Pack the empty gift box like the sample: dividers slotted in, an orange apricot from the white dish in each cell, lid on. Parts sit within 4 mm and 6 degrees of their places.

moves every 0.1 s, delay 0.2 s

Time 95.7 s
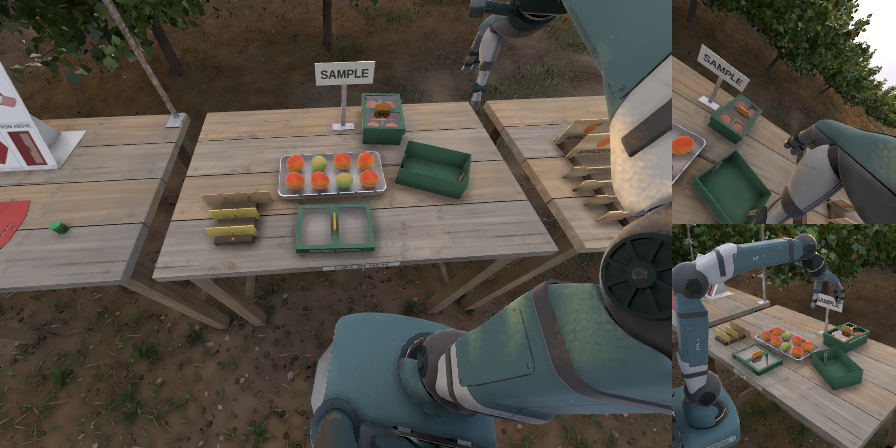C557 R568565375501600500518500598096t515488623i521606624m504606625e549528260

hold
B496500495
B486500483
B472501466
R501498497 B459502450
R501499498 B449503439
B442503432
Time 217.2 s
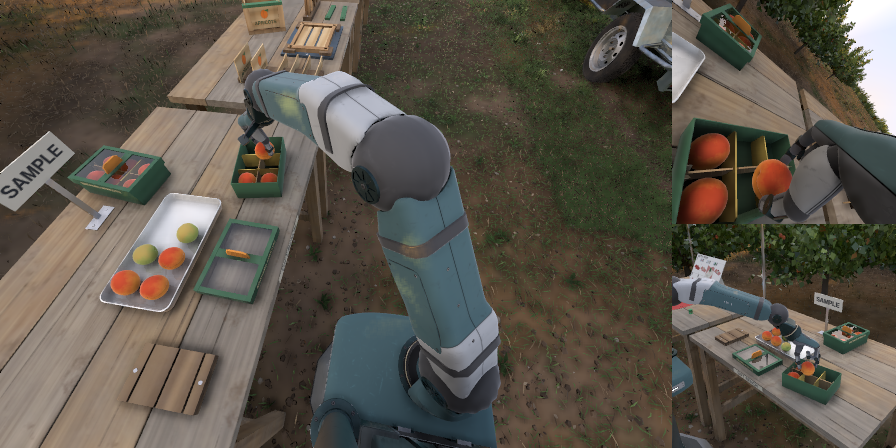C557 R450619393511599511427501569030t515514624i515575625m506544564e518547299

hold
R500499500
hold
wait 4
R499511499
R499523499
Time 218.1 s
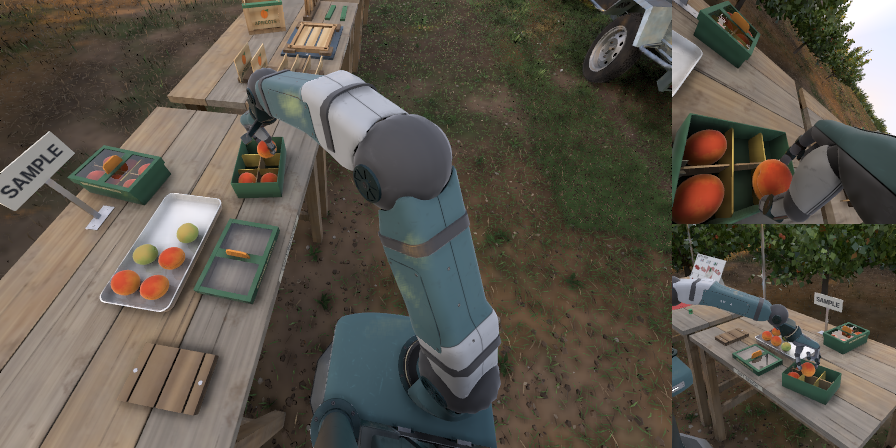C557 R451619393511599512427500568030t515514624i515575625m506544564e518547299

R499527499
R500522499500500500500
R500514499
R500508500
R500503500
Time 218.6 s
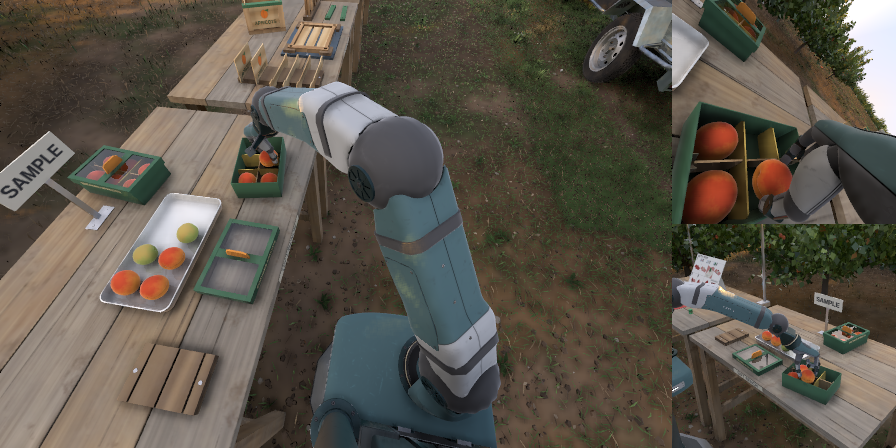C557 R450629393511599511427500568030t515514624i515575625m506544564e517549301

Rt501507500
hold
hold
R500501500t500503500i500497500
R500500500t499500500i500499500
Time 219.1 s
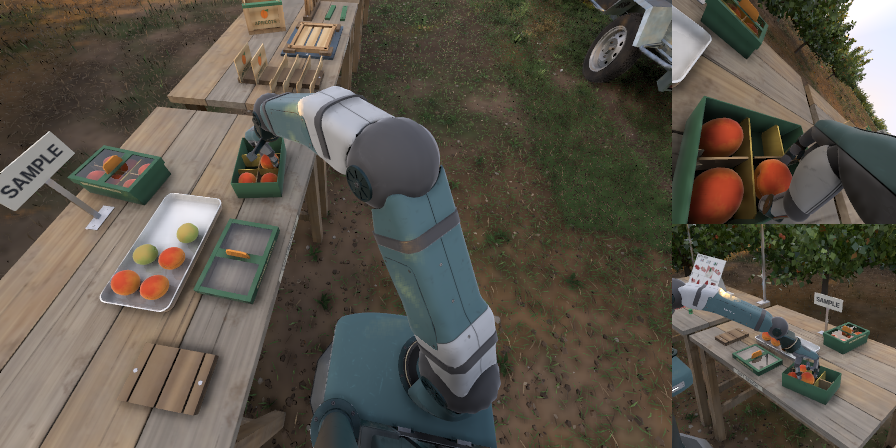C557 R450631393511599512427500568030t515515625i515575625m506544564e516549302

R500495500t500498500i500502500
R500487500t500496500i500504500
R499479500t500493500i500511500m500499503
R497474498m500500506
R493479490499499501500m500500506
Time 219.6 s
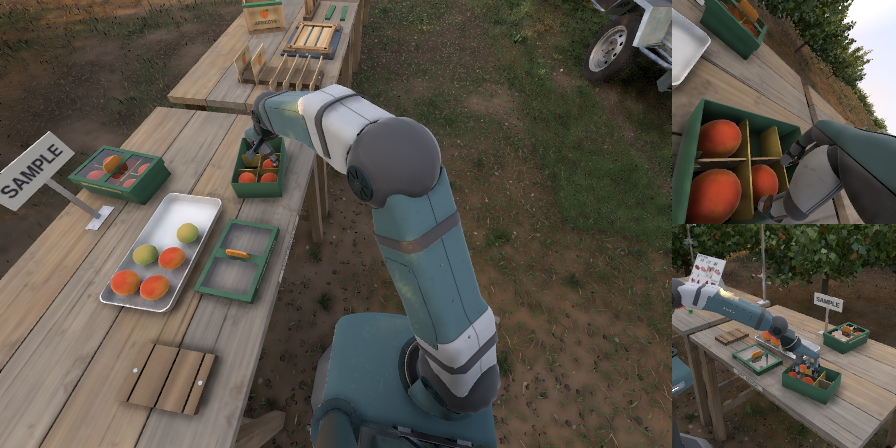C557 R450627393511599512427500568034t515512625i514578625m506544564e517548301

R487488479498499502500i501502500m500500506
R477497465497499503500t501500500m500500504
R469500452496498504500m500500503
R465502445496497504500
R464502442496497505500
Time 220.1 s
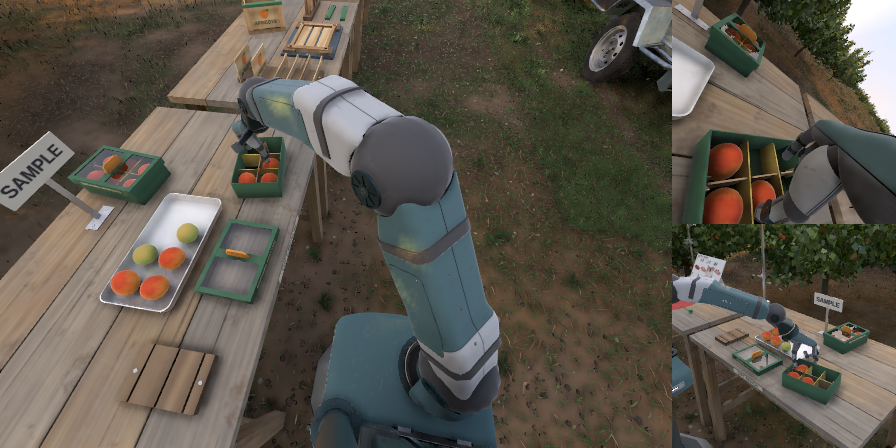C557 R443620382507599509426499567043t515507625i515586625m506544573e516544294

R463502442495497505500
R463502442495497504500
R463502442494497504500
R463502441494497504500
R463502441494496504500
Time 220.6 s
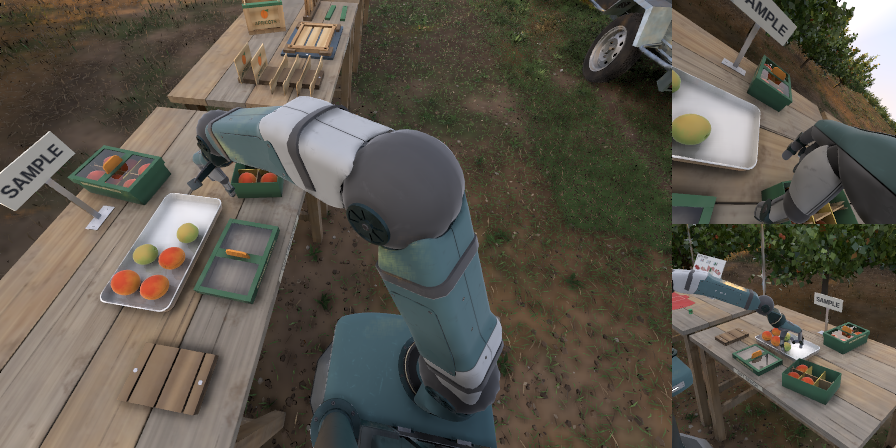C557 R424622353499600501422498563042t516507625i515586625m506544574e514541283

R463502441495496503500
R464504443494496503500
R467508449495497503500
R478515465496498502500
R489520482
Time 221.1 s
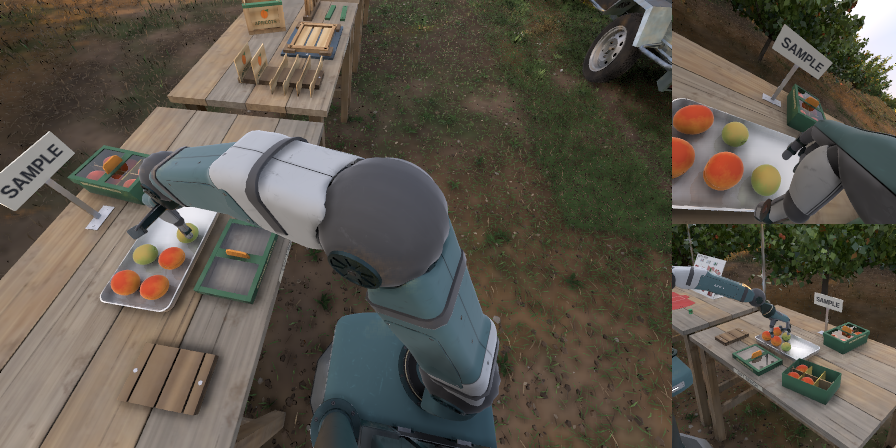C557 R405623324494599491419500558042t516507625i515586625m506544574e507542276

R497514493
hold
R500500499
hold
hold
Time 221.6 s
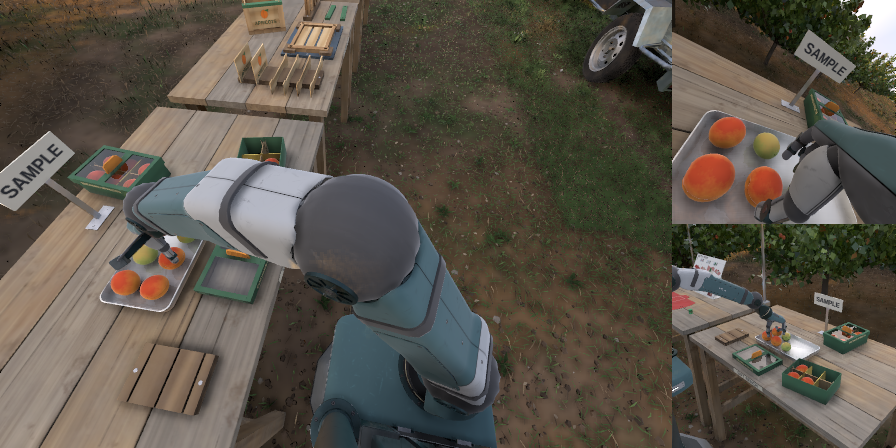C557 R401629316492599488418500557042t516507625i515586625m506544574e505543276

hold
R500508500t500503500i500494500
R500516500
R500518500t500503500i500495500
R501514500t500503500i500495500
R501509500t500503500i500495500
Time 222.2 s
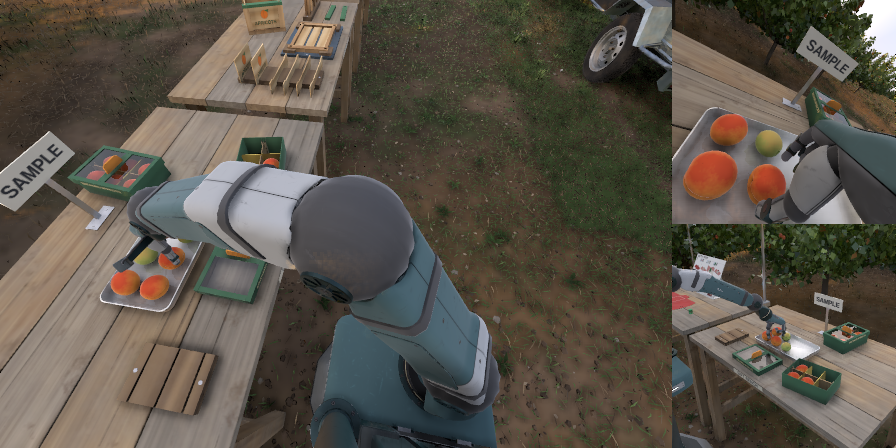C557 R401634316492599488418500557038t516510625i515581625m506544574e503544276

Rt500503500i500495500
Rt500499500i500495500
Rt500502500i500498500
Rt500507499i500495499m500500497
hold
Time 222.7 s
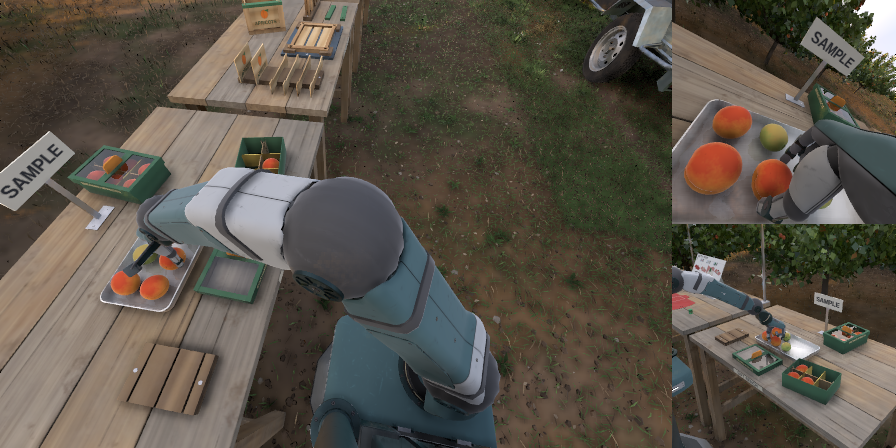C557 R401637316492599488418500557034t515511625i515575625m506544574e502545277

Rt500508499i501494499m500500497
R500497500i501493499m500500497
R500488500m500500497
R500476501m500500497
R502463504
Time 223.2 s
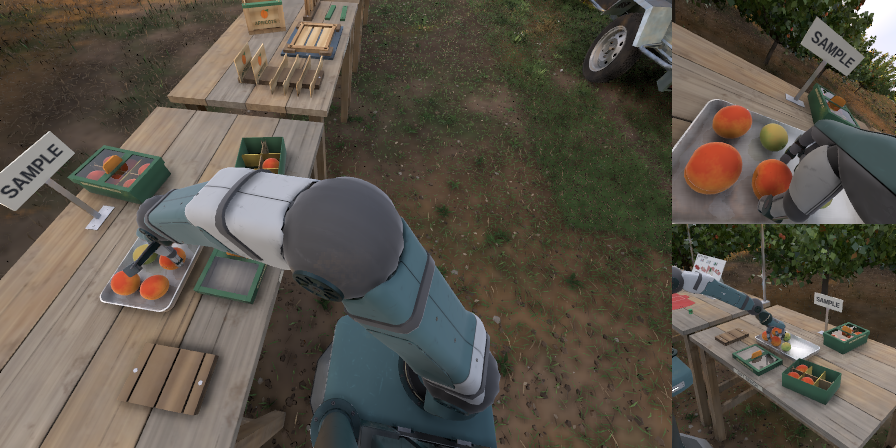C557 R401636316493599488418500557031t515514624i515575625m506544569e503544276

R505457511501501500500m500500497
R513468528502502499500
R520485545504503498500
R524497555504504497500
R526499557504504497500
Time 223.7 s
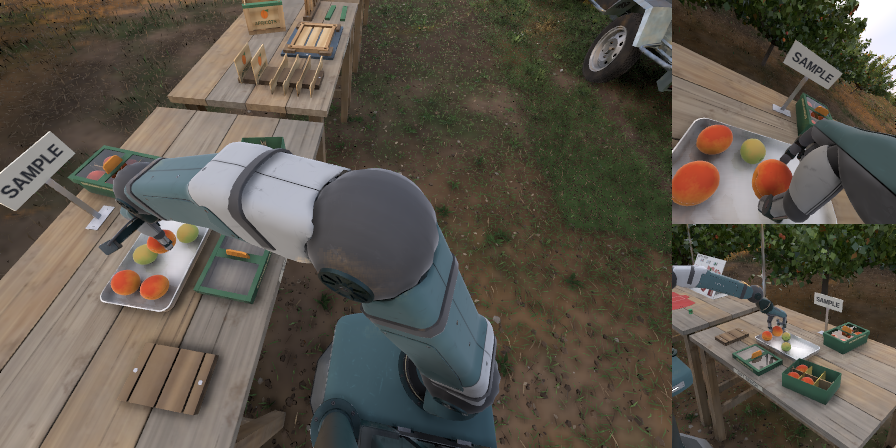C557 R404620325493599491419500559030t515514624i515575625m506544565e509541278

R526499558505504497500
R526499559505503497500
R526500558504503497500
R526500558504503497500
R527499559504503497500
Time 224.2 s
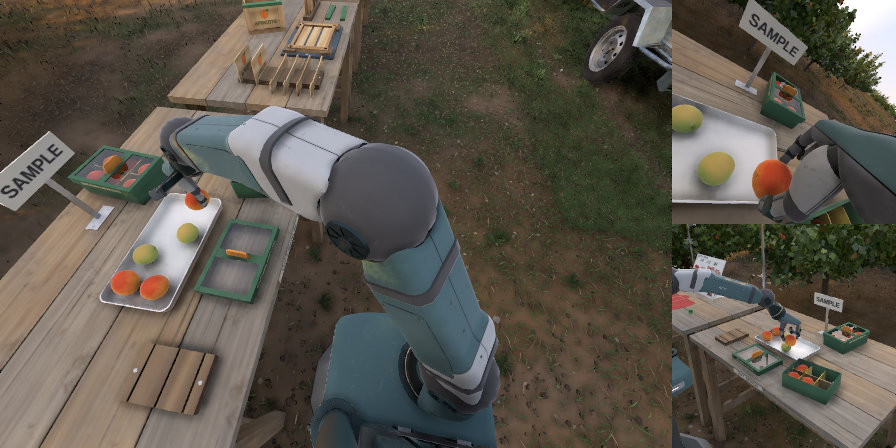C557 R417619354498600499423499564030t515514624i515575625m506544565e510544287

R527499558504503496500
R525499555504502496500
R523499551504502497500
R518500539503502498500
R513500527502501498500
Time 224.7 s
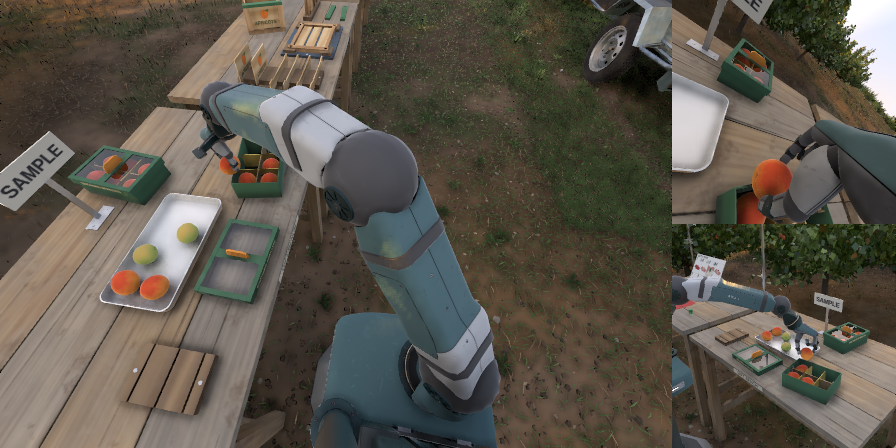C557 R430619383505600505426500567030t515514624i515575625m506544565e510552300

R507499514
hold
hold
hold
R501500500
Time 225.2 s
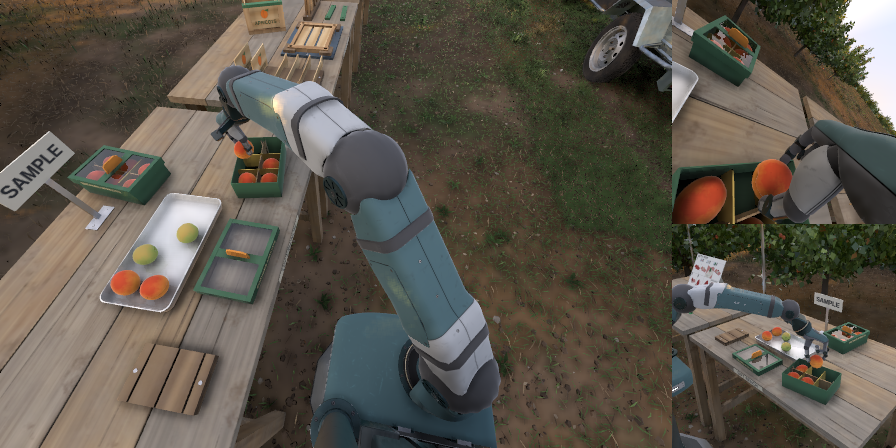C557 R435619393507599507427500568030t515514624i515575625m506544565e510555304

hold
R500506500
R500517500
R500525500
R500525499
R500518499
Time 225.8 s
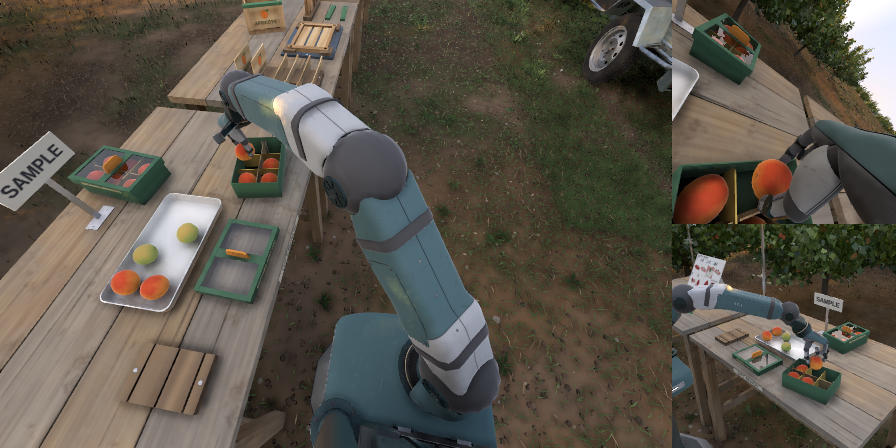C557 R435624393507599508427500568030t515514624i515575625m506544565e509556304

R500511499
R500505500
hold
hold
hold
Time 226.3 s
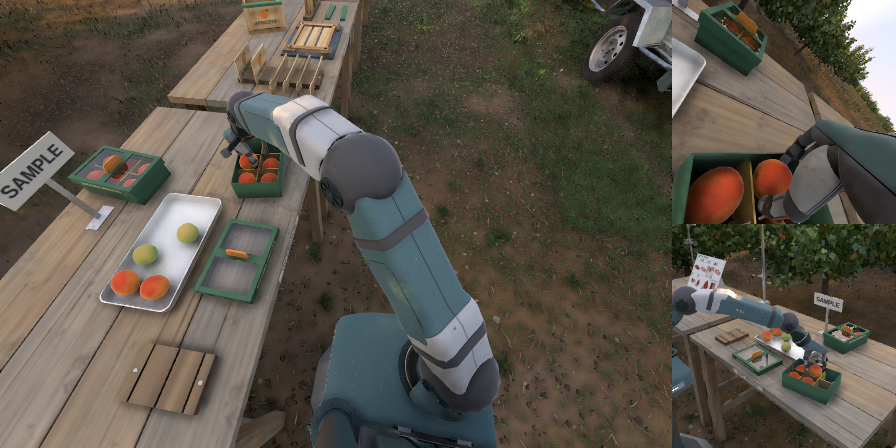C557 R435631393507599508427500568030t515514624i515575625m506544565e509557305

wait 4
R500501500t500503500i500497500
Rt500499500i500499500
R501496500t500498500i500502500
R501489500t500496500i500505500
R502479500t500494500i500510500m500500502
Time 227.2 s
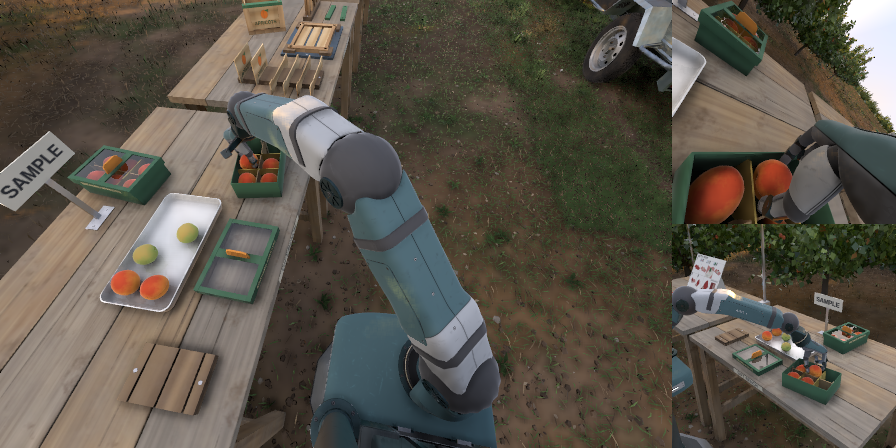C557 R435631393507599508427500568032t515512624i515575625m506544565e509557305

R502473499t500496500i500509500m500500505
R498478490499500501500m500500506
R492489478498500502500i500503500m500500506
R485496462498499503500m500500504
R480499449497498504500
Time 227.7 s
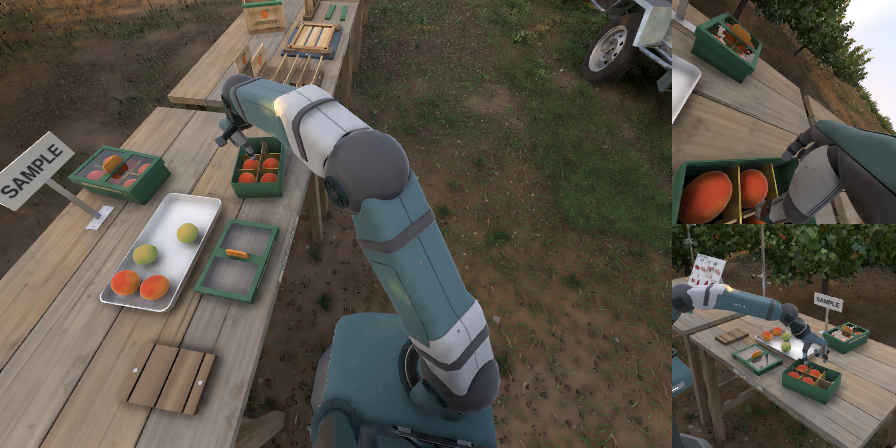C557 R434621390506600507427500569042t515508624i515585625m506544571e510552301

R477501441496498504500m500500501
R476502439496498504500m500500501
R475502438496497504500
R475501437495497504500
R475502437495497504500
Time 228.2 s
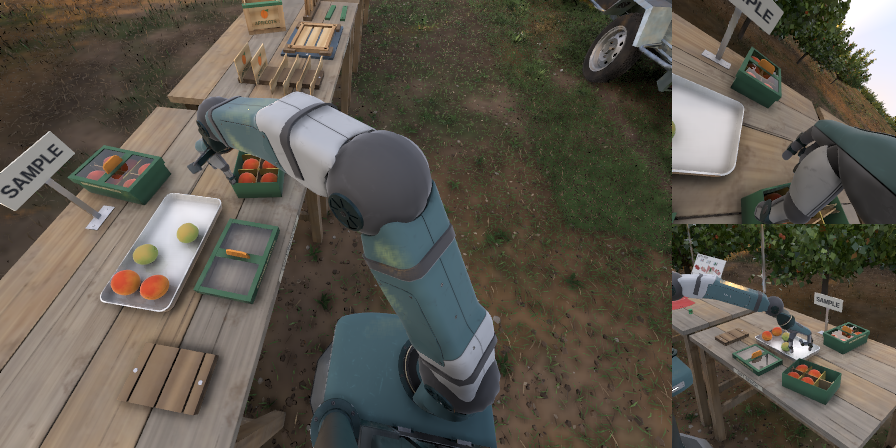C557 R424621363499600502425498566042t515507624i515586625m506543574e512544288

R475502438495497504500
R475502437495496503500
R475502437495496503500
R474501437495496503500
R475502438494496503500
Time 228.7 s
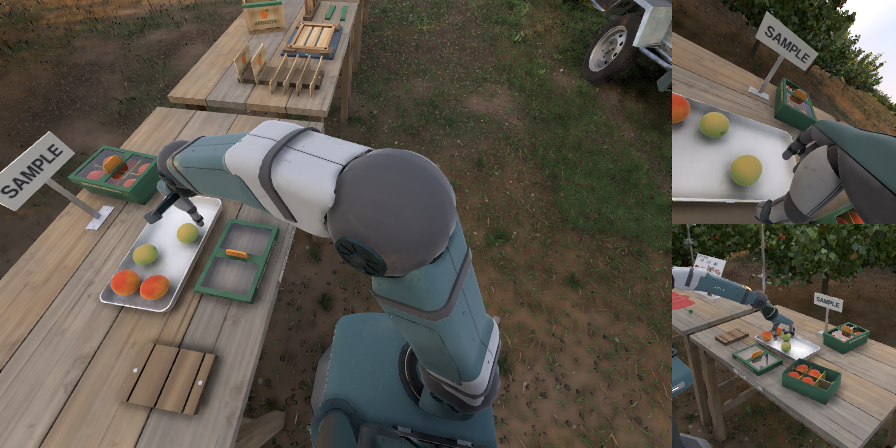C557 R411622331493599493421498561042t515507624i515586625m506543574e511540277

R476505440494496503500
R478508445495496502500
R485514463
R493519481498499501500
R498514493
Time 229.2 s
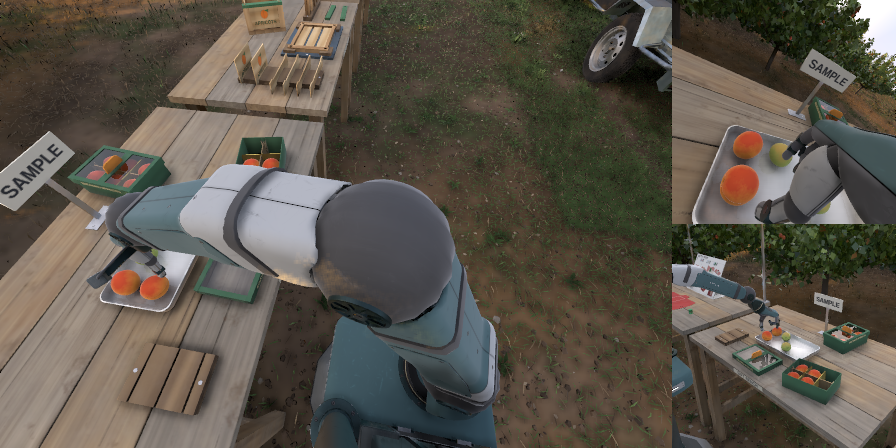C557 R399625301489598484417500556042t515507624i515586625m506543574e507540270

hold
hold
R500500500
R500501500t500505500i500494500
R499508500
R498516500t500505500i500494500
